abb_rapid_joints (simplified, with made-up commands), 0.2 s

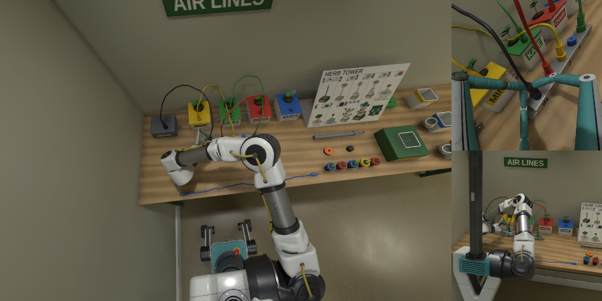R joints 133 -7 -121 92 -117 97 102, 712 14 55, 77 -48 -42, -56 -19 -80, 8, tips 0 -8 163, 12 10 169, -6 -4 163. Torso joints 132. Base. Camera 312 -10 849, 36 -4 -93, -12 -99 0
MoveAbsJ [133.3,-7.0,-120.8,91.7,-117.2,96.7,102.0], v10, fine, tool0;
g_MoveTo 7.6;
Set_thumb [0.0,-7.5,162.8];
Set_index [11.8,10.3,168.6];
Set_middle [-6.3,-3.9,163.1];
Set_torso [131.6];
Set_base [0.0,0.0,0.0];

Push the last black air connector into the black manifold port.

MoveAbsJ [132.3,-7.6,-121.3,91.2,-117.6,96.5,102.5], v40, fine, tool0;
g_MoveTo 19.3;
Set_thumb [0.0,10.5,151.8];
Set_index [-18.1,-9.7,145.7];
Set_middle [15.7,-8.8,149.1];
